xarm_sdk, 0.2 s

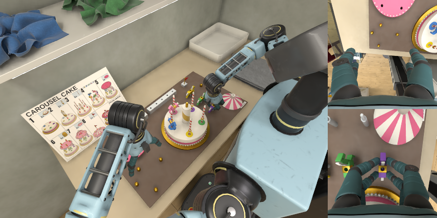R 326 -284 907, -3 -30 -95, -100 9 0, 9, tips 18 -11 131, 19 14 131, -19 15 131, -19 -15 131. L 341 223 1118, 0 0 -100, 0 -100 0, 112, tips 19 66 131, 19 -66 131, -19 -66 131, -19 66 131. Base. Camera 108 334 1664, 43 -44 -79, -76 -65 -6
right.set_servo_cartesian([325.7, -284.3, 906.9, 179.9, -17.7, -95.0])
right.set_gripper_position(66)
right.move_thumb(18.5, -11.2, 130.8)
right.move_index(18.6, 13.7, 131.1)
right.move_middle(-18.6, 15.2, 130.8)
right.move_ring(-18.6, -15.5, 131.2)
left.set_servo_cartesian([341.5, 223.0, 1117.6, -180.0, 0.1, 0.0])
left.set_gripper_position(850)
left.move_thumb(18.6, 66.1, 131.0)
left.move_index(18.6, -66.1, 131.0)
left.move_middle(-18.6, -66.1, 131.0)
left.move_ring(-18.6, 66.1, 131.0)
base.move(0.0, 0.0, 0.0)

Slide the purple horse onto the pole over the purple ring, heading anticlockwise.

right.set_servo_cartesian([325.9, -283.6, 923.1, 179.9, -17.7, -95.0])
right.set_gripper_position(0)
right.move_thumb(18.5, -0.6, 126.0)
right.move_index(18.6, -1.9, 124.3)
right.move_middle(-18.6, -2.4, 123.9)
right.move_ring(-18.6, 2.4, 124.2)
left.set_servo_cartesian([341.4, 223.0, 1117.7, -179.9, 0.1, 0.0])
base.move(0.0, 0.1, 0.0)
